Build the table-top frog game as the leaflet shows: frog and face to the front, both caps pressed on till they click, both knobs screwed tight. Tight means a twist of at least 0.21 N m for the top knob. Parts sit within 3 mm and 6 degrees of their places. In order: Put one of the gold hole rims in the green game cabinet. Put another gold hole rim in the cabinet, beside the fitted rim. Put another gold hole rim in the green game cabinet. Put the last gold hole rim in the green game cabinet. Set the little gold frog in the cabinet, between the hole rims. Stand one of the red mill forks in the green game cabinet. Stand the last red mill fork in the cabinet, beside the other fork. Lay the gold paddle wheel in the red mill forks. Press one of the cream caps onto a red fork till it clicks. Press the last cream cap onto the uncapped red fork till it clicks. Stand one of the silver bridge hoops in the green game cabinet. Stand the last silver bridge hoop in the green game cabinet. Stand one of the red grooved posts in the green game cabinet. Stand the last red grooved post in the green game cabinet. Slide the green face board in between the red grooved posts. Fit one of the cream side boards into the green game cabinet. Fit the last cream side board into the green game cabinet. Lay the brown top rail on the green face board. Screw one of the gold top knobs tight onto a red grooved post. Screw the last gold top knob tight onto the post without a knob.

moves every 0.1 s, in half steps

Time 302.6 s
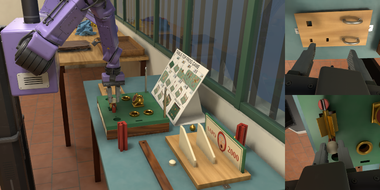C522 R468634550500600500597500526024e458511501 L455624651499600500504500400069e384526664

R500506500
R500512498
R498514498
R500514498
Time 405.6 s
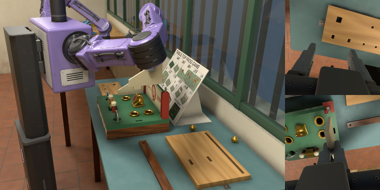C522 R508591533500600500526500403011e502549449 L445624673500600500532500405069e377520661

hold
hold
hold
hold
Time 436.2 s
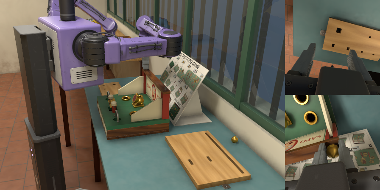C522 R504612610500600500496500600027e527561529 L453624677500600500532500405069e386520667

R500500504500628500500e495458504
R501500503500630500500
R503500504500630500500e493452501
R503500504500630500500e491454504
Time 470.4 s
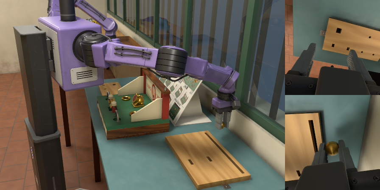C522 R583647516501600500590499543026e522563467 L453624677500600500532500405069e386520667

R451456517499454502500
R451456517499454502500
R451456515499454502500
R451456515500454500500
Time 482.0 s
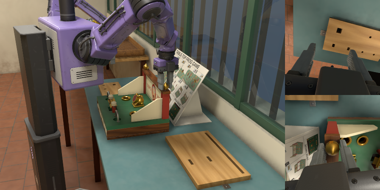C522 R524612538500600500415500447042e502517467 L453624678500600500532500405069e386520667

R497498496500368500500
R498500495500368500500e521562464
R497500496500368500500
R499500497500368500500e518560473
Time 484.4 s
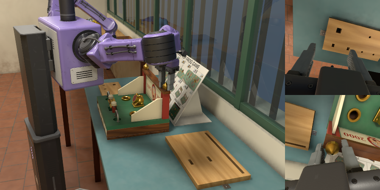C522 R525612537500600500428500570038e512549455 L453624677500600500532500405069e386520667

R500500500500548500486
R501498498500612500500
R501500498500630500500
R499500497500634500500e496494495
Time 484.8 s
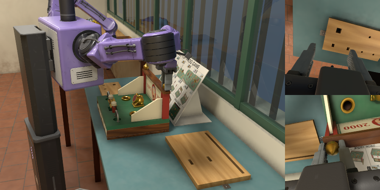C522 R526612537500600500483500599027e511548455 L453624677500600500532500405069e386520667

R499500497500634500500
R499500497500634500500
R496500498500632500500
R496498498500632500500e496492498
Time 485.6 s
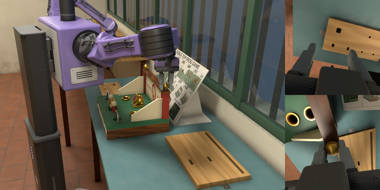C522 R525612536500600500600500506027e510544454 L453624677500600500532500405069e386520667

R496498503500632500500
R496498503500632500500
R496498503500632500500e494470508
R498498504500632500500
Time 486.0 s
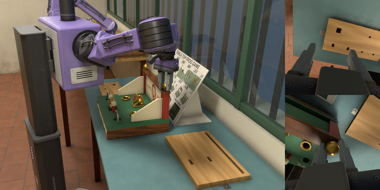C522 R524612536500600500572500430027e509540456 L453624677500600500532500405069e386520667

R498498504500634500500e493464514
R500498504500634500500
R500498504500634500500e490456520
R500498504500632500500
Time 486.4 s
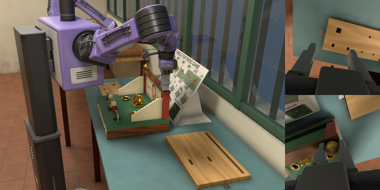C522 R524612537500600500496500400027e507532458 L453624677500600500532500405069e386520667

R502498505500632500500e484448526
R503498504500632500500e483444529
R503498504498632499500e481442533
R503498504498632499500
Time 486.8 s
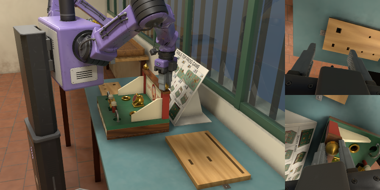C522 R524612537500600500424500435028e504522463 L453624677500600500532500405069e386520667

R504498502498626499500
R502498501500588500500
hold
hold
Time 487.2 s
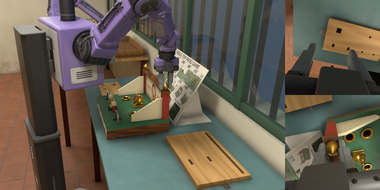C522 R525613537500600500402500479027e500513470 L453624678500600500532500405069e386520667

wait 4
R500496500
hold
hold
R500498500500500500514
R500500500500492500511e494488511
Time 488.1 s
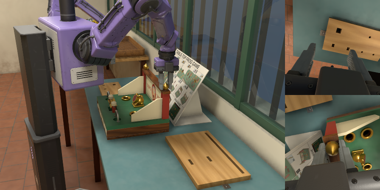C522 R525613537500600500402500479029e500513470 L453624677500600500532500405069e386520667

R498500499500454500500
R496500498498410499500e516530474
R496500498500378500500e529564449
R497500496500370500500e529572448
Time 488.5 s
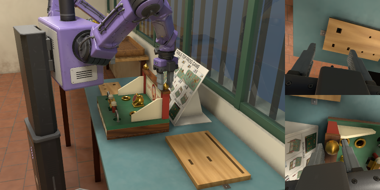C522 R524612537500600500421500438038e502517467 L453624678500600500532500405069e386520667

R498502495500368500500
R497502496500368500500e521562464
R498500499500368500500
R498500499500368500500e517558473
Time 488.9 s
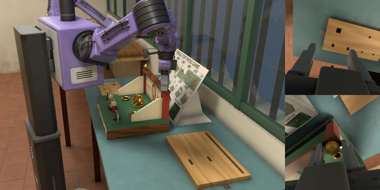C522 R524612537500600500493500400038e506529460 L453624677500600500532500405069e386520667

R502500496500368500500
R503500495500368500500e510548480
R502500496500368500500
R501500498498366499500e510540489
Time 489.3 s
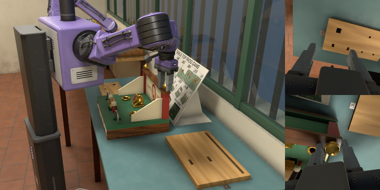C522 R524612536500600501569500428038e508538456 L453624677500600500532500405069e386520667

R501500498498366499500
R503500499500368500500
R504500500500368500500
R504500500500368500500
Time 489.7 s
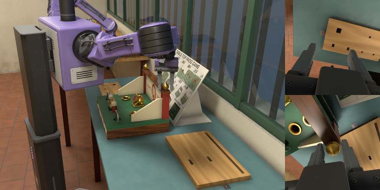C522 R525612536500600500600500503038e509543455 L453624677500600500532500405069e386520667

R504500500500368500500
R504500502500368500500
R501500503500368500500
R501500503500366500500
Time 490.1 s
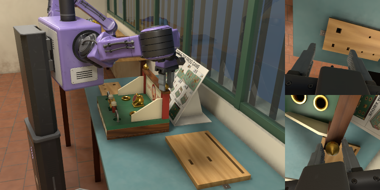C522 R525612536500600500565500576038e510545455 L453624677500600500532500405069e386520667

R501500503500366500500
R501500503500368500500
R501500503501368498500
R501500503501368498500
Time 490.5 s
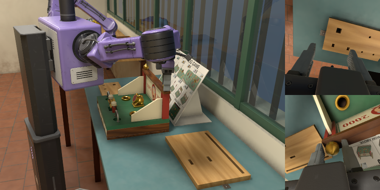C522 R525612537500600500487500599038e511547455 L453624677500600500532500405069e386520667

R498500504500366500500e505520496
R498500504500382500500
R499500502500460500500
R501500498500548500486
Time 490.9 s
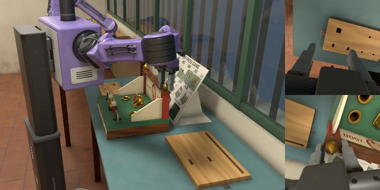C522 R525613537500600500428501569038e512549455 L453624677500600500532500405069e386520667

R502500496502612501500
R500500496502630501500
R499500497500634500500
R499500497500634500500
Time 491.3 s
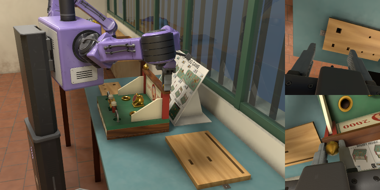C522 R526613537500600500494500600027e511548454 L453624677500600500532500405069e386520667

R497500496500634500500
R497500496500634500500e496490500
R496498498499632502500
R496498498500632500500
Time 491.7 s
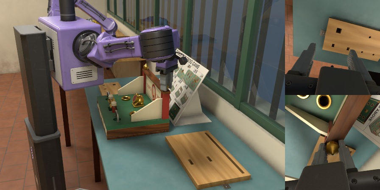C522 R525613536500600500570500571027e510545454 L453624677500600500532500405069e386520667

R496498500500632500500
R496498500500634500500e495482502
R496498500500634500500
R495498502500632500500
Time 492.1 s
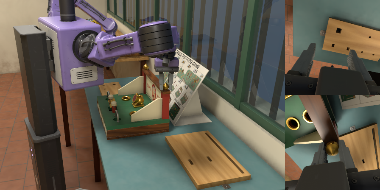C522 R525613536500600500600500496027e509542455 L453624677500600500532500405069e386520667

R496498503500632500500e495468506
R496498503502632501500
R496498503502634501500
R496498503500634500500e494468512
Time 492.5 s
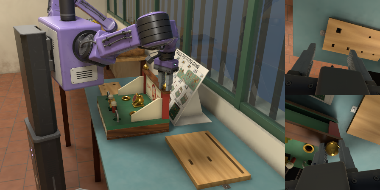C522 R524613536500600500564500423027e508535457 L453624677500600500532500405069e386520667

R498498504500634500500e496476512
R498498504500632500500
R498498504500632500500e489458521
R500498504500632500500
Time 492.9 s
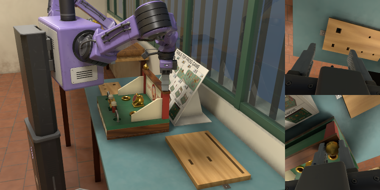C522 R524613537500600500486500401027e507529460 L453624677500600500532500405069e386520667

R500498504500632500500e481446528
R501498503500632500500
R501498503500632500500
R502498501500618500500
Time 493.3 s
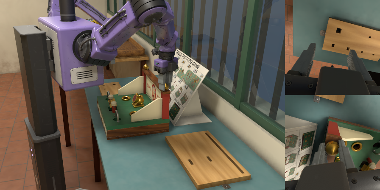C522 R524613537500600500417500444027e503518467 L453624677500600500532500405069e386520667

R500498500500542500500
R498498499500452500511
R496498498500388500500e521546464
R497498496500368500500
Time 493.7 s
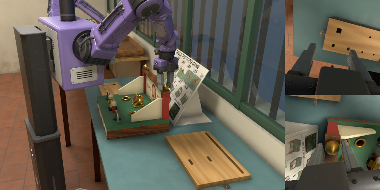C522 R524612537500600500421500439038e502517467 L453624678500600500532500405069e386520667

R499500497500366500500e527564457
R499500497500366500500
R499502497500368500500e520562465
R500500496500368500500
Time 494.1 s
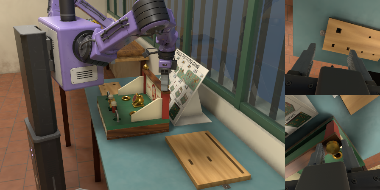C522 R524612537500600500493500400038e506528460 L453624677500600500532500405069e386520667

R500500496500368500500e515556476
R502500496500368500500
R502500496500368500500
R503500499500368500500e509538487
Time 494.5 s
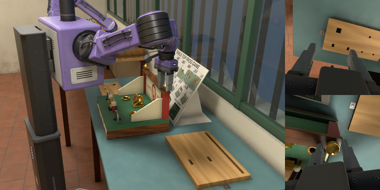C522 R524612536500600500569500428038e508537456 L453624677500600500532500405069e386520667

R503500499501366498500
R503500499500368500500
R503500499500368500500
R503500499500368500500e505522496
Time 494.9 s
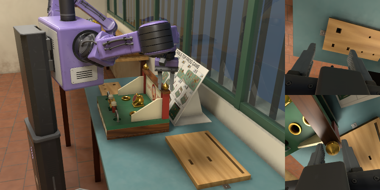C522 R525612536500600500600500503038e509542455 L453624677500600500532500405069e386520667

R504500502500366500500
R504500502501368498500
R504500502501368498500
R502500501500368500500e505520498
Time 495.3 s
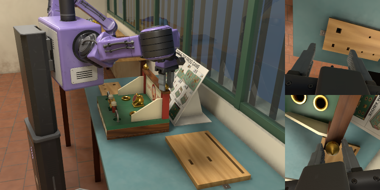C522 R525612536500600500565500576038e510546454 L453624677500600500532500405069e386520667

R501500503500366500500
R500500504500368500500
R500500504500368500500
R500500504500368500500
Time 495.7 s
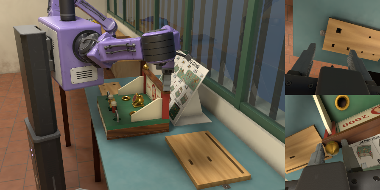C522 R525612537500600500488500599038e511548455 L453624677500600500532500405069e386520667

R498500504500366500500
R499500502500374500500
R498500499500414500500
R500500500500458500500
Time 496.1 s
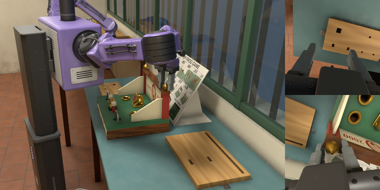C522 R525612537500600499423500564038e512549455 L453624677500600500532500405069e386520667

hold
hold
hold
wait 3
R500502500
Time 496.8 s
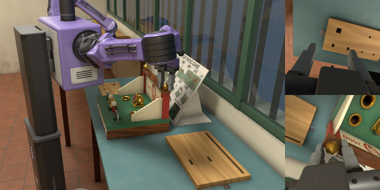C522 R525613537500600499420500560038e512549455 L453624677500600500532500405069e386520667

hold
hold
hold
R501500498500546500486
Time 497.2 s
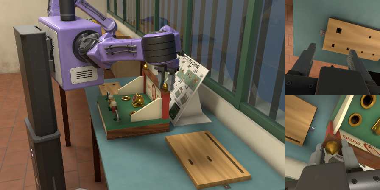C522 R525613537500600499420500561037e512549455 L453624677500600500532500405069e386520667

R502500496500592500500e497500494
R502498496501626498500
R500498496501632498500
R500498496500634500500
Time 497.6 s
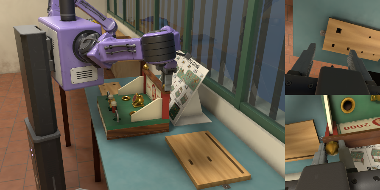C522 R526613537500600500483500599027e511548455 L453624677500600500532500405069e386520667

R499498497500634500500
R497498496500634500500e496494498
R497498496500632500500
R496498498500632500500
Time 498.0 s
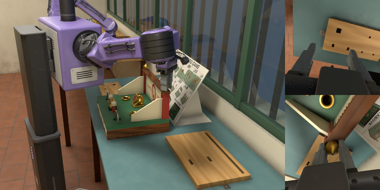C522 R526613536500600500562500578027e510547454 L453624677500600500532500405069e386520667

R496498498500632500500
R496498498500634500500
R496498500500634500500e496484500
R496498500500634500500
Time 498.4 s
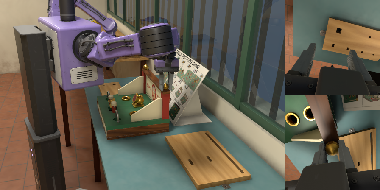C522 R525613536500600500600500506027e510543455 L453624677500600500532500405069e386520667

R496498503500632500500
R496498503500632500500
R496498503500632500500e494468508
R498498504500634500500
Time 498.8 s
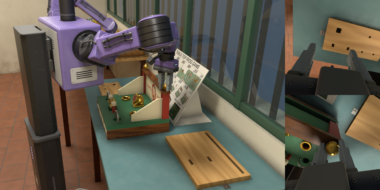C522 R524613536500600500572500430027e509538456 L453624677500600500532500405069e386520667

R498498504500634500500e491462513
R498498504500632500500
R500498504500632500500e487452520
R500498504500632500500
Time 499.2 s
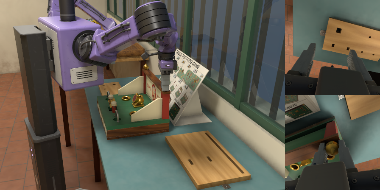C522 R524613537500600500497500400027e507530459 L453624677500600500532500405069e386520667

R501498503500634500500e484446530
R503498504500634500500
R503498504500632500500e479442536
R504498502500632500500e475440543
